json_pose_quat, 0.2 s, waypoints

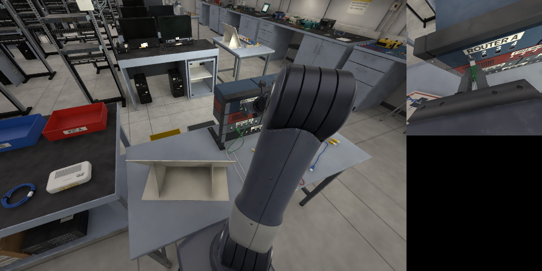R 532 -278 301, 71 0 -70, 1 -100 1, 13. Base. Head -20 45. Camera 17 125 753, 66 -24 -71, -34 -94 0
{"arm": {"position": [0.532, -0.278, 0.301], "rotation": [0.001, 0.922, 0.007, 0.387], "gripper": 0.013}, "base": [0.000, 0.000, 0.000], "head": [-0.351, 0.785]}

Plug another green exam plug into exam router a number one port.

{"arm": {"position": [0.537, -0.278, 0.301], "rotation": [0.001, 0.922, 0.006, 0.387], "gripper": 0.000}}
